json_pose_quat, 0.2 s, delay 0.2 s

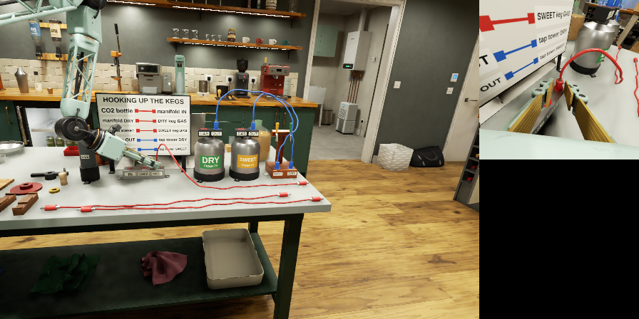R 460 590 71, 73 43 -54, 51 -86 0, 30. Camera 613 -580 497, 18 93 -33, 98 -18 5
{"arm": {"position": [0.460, 0.590, 0.071], "rotation": [0.126, -0.846, -0.232, -0.463], "gripper": 0.030}}

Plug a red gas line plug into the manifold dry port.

{"arm": {"position": [0.446, 0.582, 0.084], "rotation": [0.126, -0.847, -0.233, -0.460]}}
